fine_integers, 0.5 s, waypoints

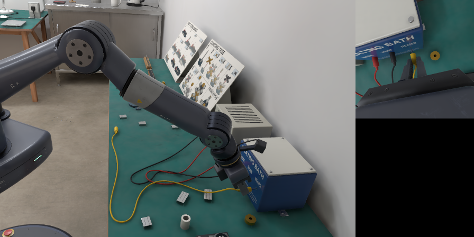R 754 238 69, 41 29 -87, 57 -82 0, 13. Base. Camera 767 -403 604, -29 83 -48, 92 37 9
75444,23757,6862,-27612,-8631,-7311,1273,0,0,0

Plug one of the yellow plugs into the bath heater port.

76491,24532,6843,-27610,-8640,-7332,0,-1,2,0
